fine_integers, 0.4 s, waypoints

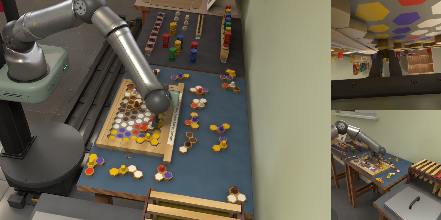R 614 -71 36, 2 86 -51, -100 2 0, 11. Base. Camera 700 -995 779, -7 74 -67, 99 14 6
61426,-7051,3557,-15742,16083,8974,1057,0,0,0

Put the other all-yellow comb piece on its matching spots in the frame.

61427,-7049,3458,-15743,16072,8966,2556,6,15,0
